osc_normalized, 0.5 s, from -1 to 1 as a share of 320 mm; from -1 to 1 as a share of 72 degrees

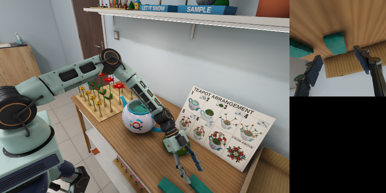R 529 -397 62, -1 -79 -62, 100 -1 1, 78. Base. Camera 136 -513 666, 54 65 -53, 78 -62 4

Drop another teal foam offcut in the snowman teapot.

[-0.001, -0.019, -0.055, 0.000, 0.000, 0.000, -0.14, 0.000, 0.000, 0.000]
